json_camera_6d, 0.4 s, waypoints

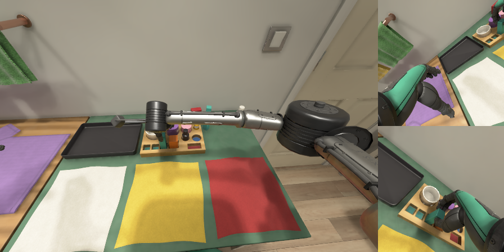R -108 36 539, -3 68 73, -10 -73 67, 20, tips 15 29 124, 24 64 125, 6 64 125, -10 42 56, -22 42 51. L -457 90 286, -2 72 69, 9 69 -72, 96, tips 15 12 123, 21 -106 124, 4 -106 125, -13 -107 122, -28 -104 102. Base. Head -5 36. Camera 1280, 1 -71 -70
{"right": {"position": [-0.108, 0.036, 0.539], "rotation": [-0.995, 0.049, -0.087, -0.095, -0.733, 0.674], "gripper": 0.020, "thumb": [0.015, 0.029, 0.124], "index": [0.024, 0.064, 0.125], "middle": [0.006, 0.064, 0.125], "ring": [-0.010, 0.042, 0.056], "little": [-0.022, 0.042, 0.051]}, "left": {"position": [-0.457, 0.090, 0.286], "rotation": [0.996, -0.044, 0.076, 0.086, 0.693, -0.716], "gripper": 0.096, "thumb": [0.015, 0.012, 0.123], "index": [0.021, -0.106, 0.124], "middle": [0.004, -0.106, 0.125], "ring": [-0.013, -0.107, 0.122], "little": [-0.028, -0.104, 0.102]}, "base": [0.000, 0.000, 0.000], "head": [-0.087, 0.630]}

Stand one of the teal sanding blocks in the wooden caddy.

{"right": {"position": [-0.108, 0.043, 0.546], "rotation": [-0.995, 0.049, -0.088, -0.096, -0.733, 0.674], "gripper": 0.005, "thumb": [0.017, 0.047, 0.118], "index": [0.023, 0.055, 0.123], "middle": [0.006, 0.057, 0.122], "ring": [-0.010, 0.042, 0.056], "little": [-0.021, 0.042, 0.051]}, "left": {"position": [-0.456, 0.090, 0.286], "rotation": [0.996, -0.044, 0.076, 0.086, 0.693, -0.716], "gripper": 0.096, "thumb": [0.015, 0.012, 0.123], "index": [0.021, -0.106, 0.124], "middle": [0.004, -0.106, 0.125], "ring": [-0.013, -0.107, 0.122], "little": [-0.028, -0.104, 0.102]}, "base": [0.000, 0.000, 0.000], "head": [-0.087, 0.628]}
